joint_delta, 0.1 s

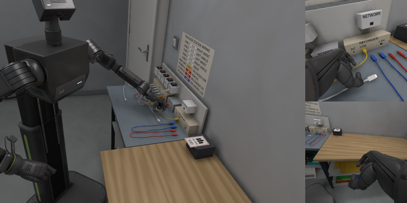R joints -53 41 45 131 95 -64 -9, 269 -316 181, -13 51 -85, 97 26 0, 14, tips 14 20 90, 14 58 91, 6 36 62, -8 34 55, -18 33 50. L joints -36 57 11 98 35 -23 74, 405 490 46, 37 -36 -86, -70 -71 0, 13, tips 14 -21 90, 14 -58 91, 5 -36 62, -8 -34 56, -18 -33 50. Torso joints 782. Base. Camera 802 -715 843, -31 81 -49, 91 41 10

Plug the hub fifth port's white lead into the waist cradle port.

Rt500500500i500500500m500500499r500500499l500500500 L508490496501489495500500t500500499i500500500m500500500r500500499l500500500 B500500500
